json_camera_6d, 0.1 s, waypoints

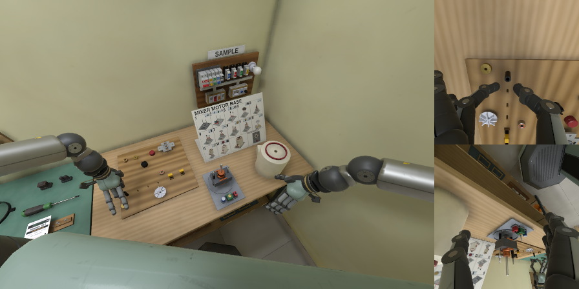R 245 201 637, -44 42 79, -36 72 -59, 126, tips 0 -75 145, 23 74 147, 0 74 147, -23 74 146. L -437 207 696, 0 65 76, -36 -71 61, 23, tips 0 21 144, 23 -103 129, 0 -20 146, -23 -96 135. Base. Head 7 51. Camera 1569, 0 -63 -78
{"right": {"position": [0.245, 0.201, 0.637], "rotation": [0.821, 0.546, 0.167, -0.360, 0.722, -0.590], "gripper": 0.126, "thumb": [0.000, -0.075, 0.145], "index": [0.023, 0.074, 0.147], "middle": [0.000, 0.074, 0.147], "ring": [-0.023, 0.074, 0.146]}, "left": {"position": [-0.437, 0.207, 0.696], "rotation": [-0.933, 0.277, -0.231, -0.361, -0.709, 0.606], "gripper": 0.023, "thumb": [0.000, 0.021, 0.144], "index": [0.023, -0.103, 0.129], "middle": [0.000, -0.020, 0.146], "ring": [-0.023, -0.096, 0.135]}, "base": [0.000, 0.000, 0.000], "head": [0.115, 0.890]}

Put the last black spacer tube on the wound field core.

{"right": {"position": [0.246, 0.201, 0.638], "rotation": [0.820, 0.546, 0.172, -0.357, 0.723, -0.592], "gripper": 0.126, "thumb": [0.000, -0.076, 0.145], "index": [0.023, 0.074, 0.147], "middle": [0.000, 0.074, 0.146], "ring": [-0.023, 0.074, 0.146]}, "left": {"position": [-0.441, 0.209, 0.698], "rotation": [-0.932, 0.276, -0.232, -0.361, -0.709, 0.605], "gripper": 0.022, "thumb": [0.000, 0.021, 0.144], "index": [0.023, -0.102, 0.129], "middle": [0.000, -0.019, 0.146], "ring": [-0.023, -0.101, 0.131]}, "base": [0.000, 0.000, -0.001], "head": [0.111, 0.890]}
